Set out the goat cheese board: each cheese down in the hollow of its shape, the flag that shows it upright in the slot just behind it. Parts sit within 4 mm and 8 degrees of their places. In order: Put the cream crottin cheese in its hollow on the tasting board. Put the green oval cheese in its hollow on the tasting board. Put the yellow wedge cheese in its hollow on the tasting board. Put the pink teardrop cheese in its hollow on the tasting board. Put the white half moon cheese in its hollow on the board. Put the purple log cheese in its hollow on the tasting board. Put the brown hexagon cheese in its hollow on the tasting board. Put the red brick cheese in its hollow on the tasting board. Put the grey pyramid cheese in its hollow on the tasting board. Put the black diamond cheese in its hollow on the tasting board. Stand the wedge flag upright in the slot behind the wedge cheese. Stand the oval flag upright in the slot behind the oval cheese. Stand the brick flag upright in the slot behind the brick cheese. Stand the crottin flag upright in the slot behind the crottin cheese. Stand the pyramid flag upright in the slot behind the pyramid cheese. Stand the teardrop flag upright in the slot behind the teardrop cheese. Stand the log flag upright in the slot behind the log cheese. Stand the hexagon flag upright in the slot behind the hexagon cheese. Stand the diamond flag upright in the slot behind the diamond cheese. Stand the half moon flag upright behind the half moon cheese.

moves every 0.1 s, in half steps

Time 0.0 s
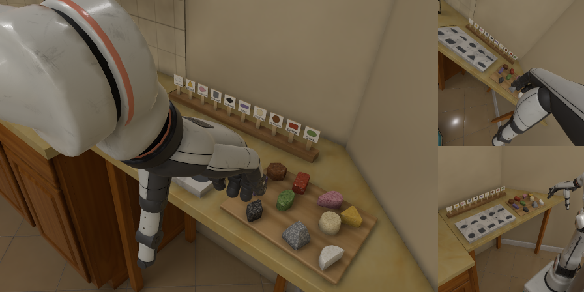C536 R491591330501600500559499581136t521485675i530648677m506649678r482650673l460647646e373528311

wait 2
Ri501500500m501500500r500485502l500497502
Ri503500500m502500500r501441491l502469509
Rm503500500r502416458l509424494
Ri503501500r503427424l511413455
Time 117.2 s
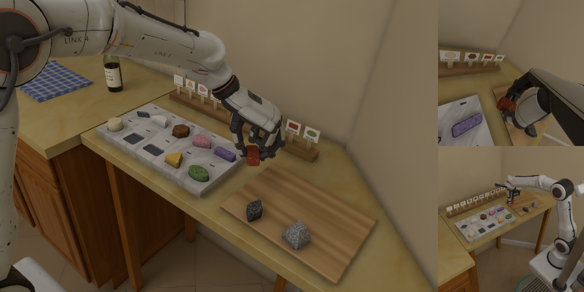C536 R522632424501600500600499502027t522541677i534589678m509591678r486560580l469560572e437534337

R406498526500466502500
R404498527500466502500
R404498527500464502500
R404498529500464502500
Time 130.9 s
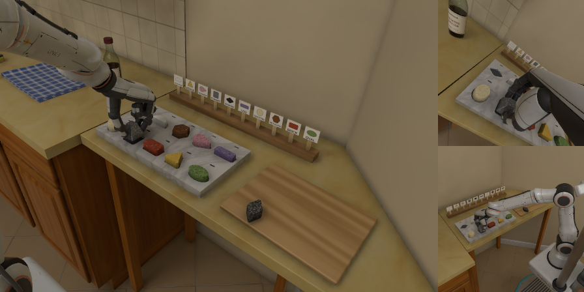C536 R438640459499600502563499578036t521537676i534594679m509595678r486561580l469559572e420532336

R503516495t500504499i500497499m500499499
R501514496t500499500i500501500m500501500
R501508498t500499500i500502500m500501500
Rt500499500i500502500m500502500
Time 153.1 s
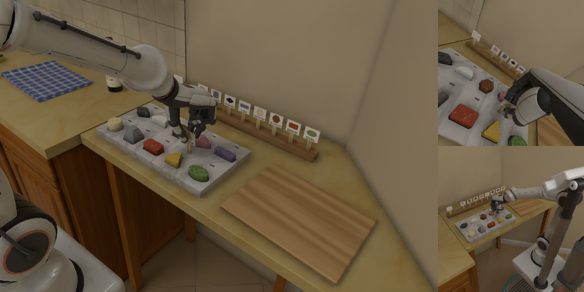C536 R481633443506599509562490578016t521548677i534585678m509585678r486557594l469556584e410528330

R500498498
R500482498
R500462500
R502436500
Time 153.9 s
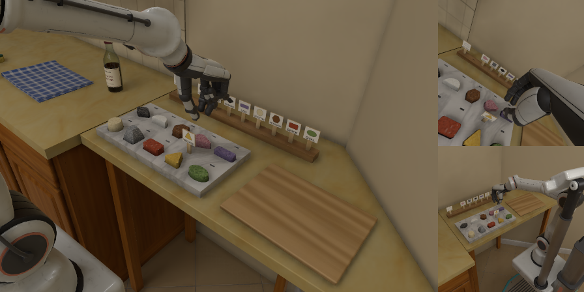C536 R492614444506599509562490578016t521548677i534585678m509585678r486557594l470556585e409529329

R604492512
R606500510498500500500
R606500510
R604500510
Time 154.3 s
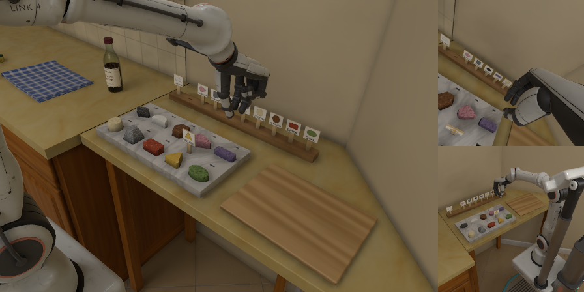C536 R515613446504600507562492578016t521548677i534585678m509585678r486557594l470556585e421528343

R603500508
R603500508500500498500
R604498510
R604498510
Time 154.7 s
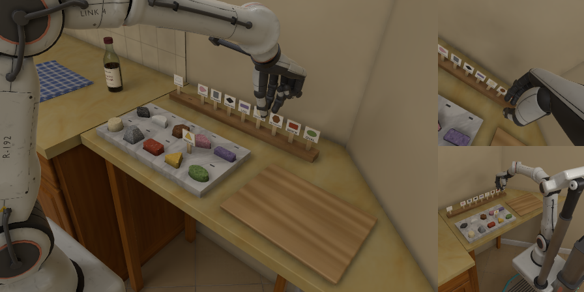C536 R538613449504600506561493579016t521548677i534585678m509585678r486557594l470556585e436532354

R601500509
R601504509500502498500
R601510509
R593524509
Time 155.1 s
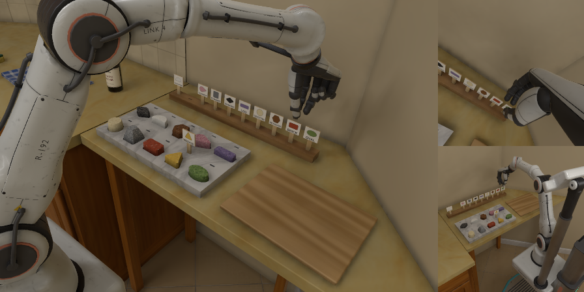C536 R560615451503600505562494578016t521548677i534585678m509585678r486557594l470556585e453540362

R583536508501500498500
R553542505
R523540502
R506522500
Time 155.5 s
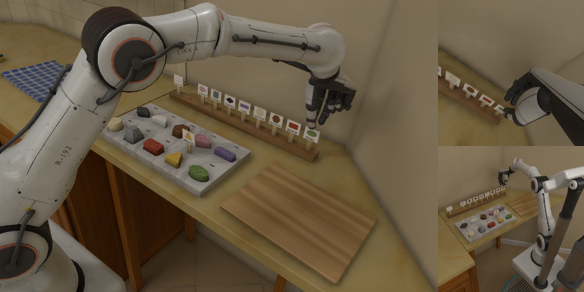C536 R571624452503600505561494579016t521548677i534585678m509585678r486557594l470556585e464548367

R500506500500500498500
hold
hold
hold
hold
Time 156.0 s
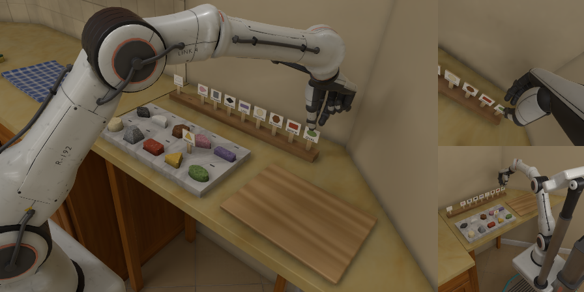C536 R571624452504600505561494579016t521548677i534585678m509585678r486557594l470556585e464549367

R496498499
R494498500
hold
hold
hold
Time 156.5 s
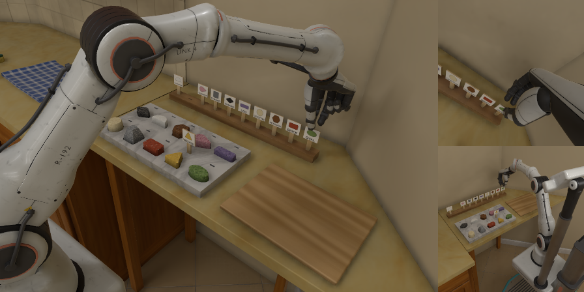C536 R570624452504600505561494579016t521548677i534585678m509585678r486557594l470556585e464548367

R500514500
R500528500
R498534500
R500526500t500503500i500498500m500497500
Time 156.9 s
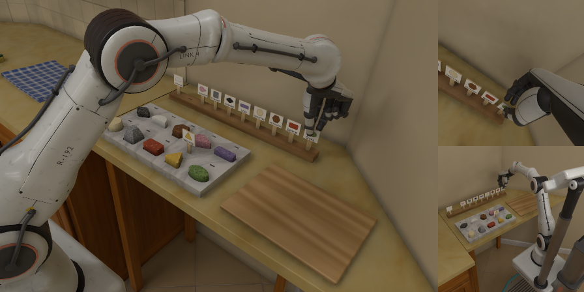C536 R571630453504600505561494579016t521548677i534585678m509585678r486557594l470556585e465549368

R500520500t500505500i500495500m500495500
R500512498m500495500
R498504499t500505500i500495500m500495500
Rt500504500i500495500m500495500
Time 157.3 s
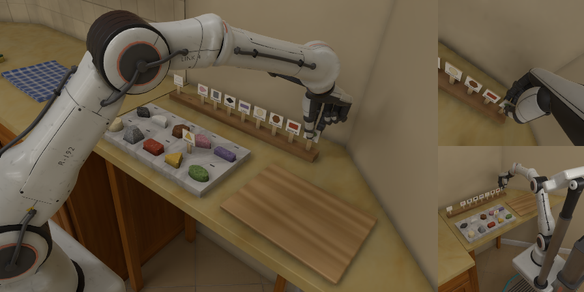C536 R571633453504600505561494579004t521554677i534579678m509579678r486557594l470556585e466550368

Rt500504500i500495500m500495500
R498498499t500499500i500495500m500495500
Rt500503499i499499499m500499499r500500499
Rt501508497i499499499m500498498r500500497l500500497
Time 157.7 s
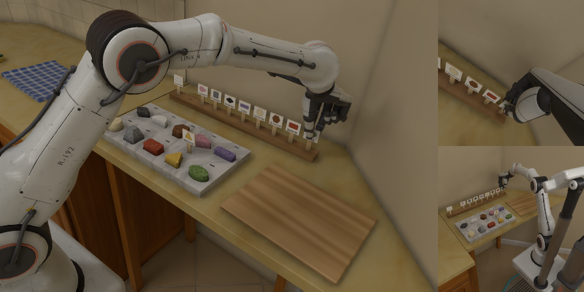C536 R571633453504600505561494579002t521553677i534576678m509576678r486557594l470556585e465550368

Rt501513496i499498499m500498498r500500496l501500496
Ri499497499m499496498r500500496
R500492498t501510497i499495498r500500496l501501496
R500482498m499495498r500500496
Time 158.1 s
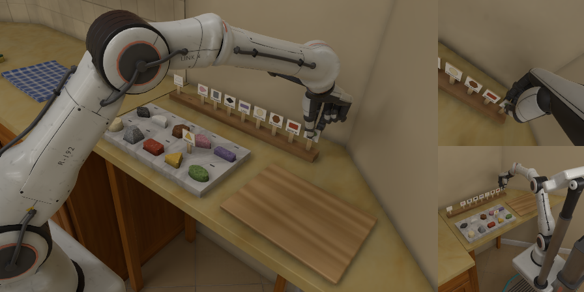C536 R571632453504600505561494579000t521556676i533577678m509577678r486557589l470556580e465550368

R500470498r500500496l501501497
R498462499r500501496l500501497
R482458494
R453458485r500501496l500501497
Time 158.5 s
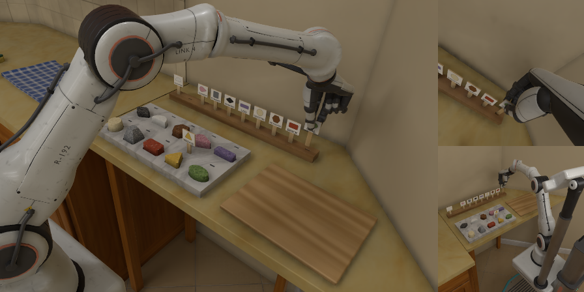C536 R568624452504600505561494579000t521556676i534577678m509577678r486558584l470557576e463548367

R426468476
R410484470r499501497l500501497
R405496469500500500500
R401500470r499502498l500501498
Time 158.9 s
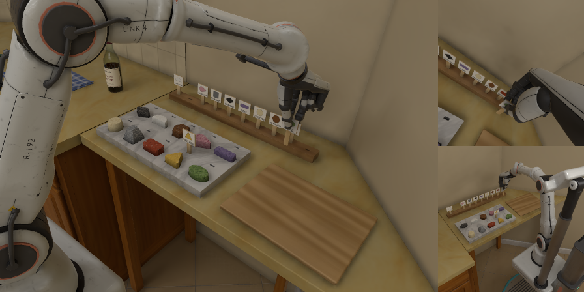C536 R549621446505600506562492578000t521556676i534577678m509577678r486558581l469559573e448537359

R403498467
R403500467500500502500
R403500469r500502499
R403500467
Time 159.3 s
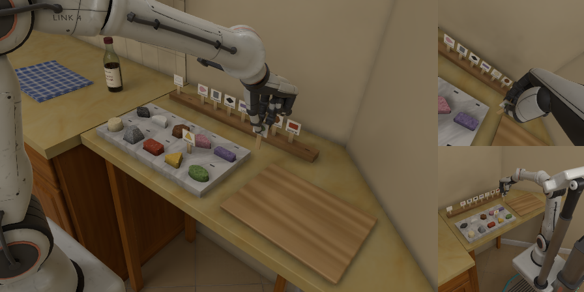C536 R528621439506600507562491578000t521556676i534577678m509577678r486560580l469559572e430530349

R405498467498498500500
R403500467
R405504469
R410512472
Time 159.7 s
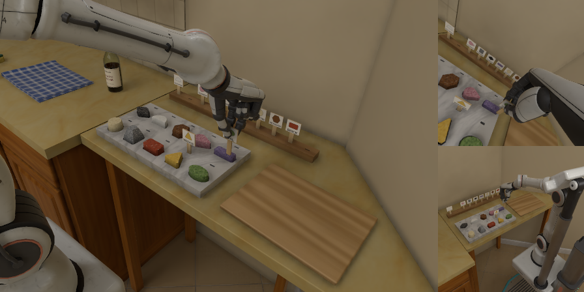C536 R507622432507600507562490578000t521556676i534577678m509577678r486561580l469559572e414528337

R428520477500500502500
R457528484
R480526493
hold
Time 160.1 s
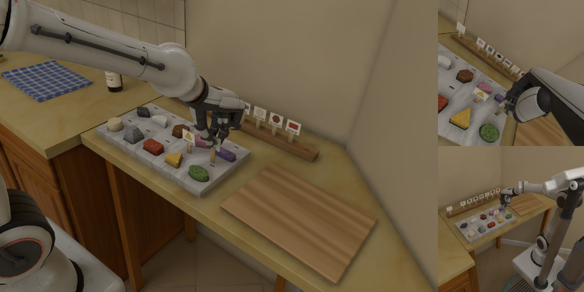C536 R498627429507600507562490578000t521556676i534577678m509577678r486561580l469559572e407529331

hold
hold
hold
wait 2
R502500500
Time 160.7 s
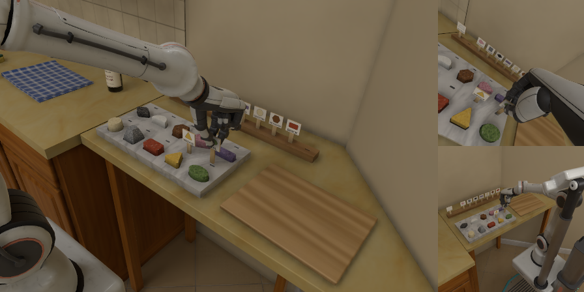C536 R498627429506600507562491578000t521556676i534577678m509577678r486561580l469559572e408528331

hold
hold
hold
R500502498502498500500
R497506497503498497500
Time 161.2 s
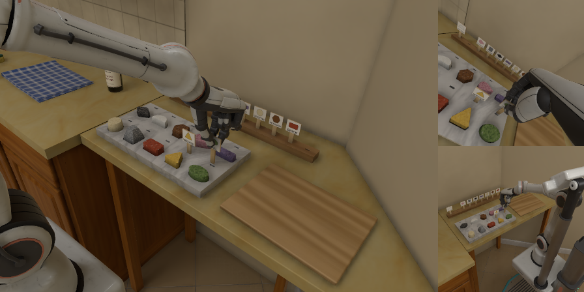C536 R499628429506600508561490578000t521556676i534577678m509577678r486561580l469559572e408528331

R497508497503498495500
R500510498t500509497
R500512498
R500510498
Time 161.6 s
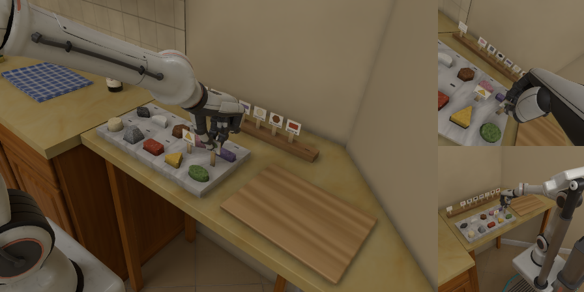C536 R498630429508599509560488579000t521556676i534577678m509577678r486561580l469559572e408528331

R500510498
R500510500
R500508500t500504499i500498500m500497499
R500506498t501500500i500500501m500499500
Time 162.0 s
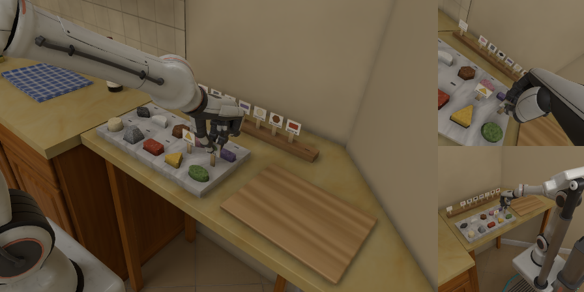C536 R498632429508599509560488579000t521556676i534577678m509577678r486561580l469559572e408528332

Rt500499500i500501500m500501500
Rt500499500i500502499m500502500
Rt500498500i500503499m500503500
Rt500497500i500503500m500503500
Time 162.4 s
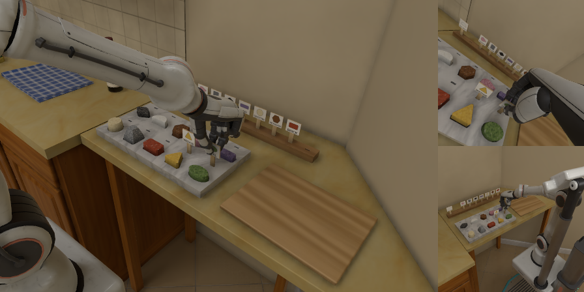C536 R498633429508599509560488579004t521554677i534579678m509579678r486561580l469559572e409528332

Rt500494500i500506501m500506500r500497504l501498504
Ri500505500r500496505l500498505
Rr500499507l501498509
Rr500499504l501498506
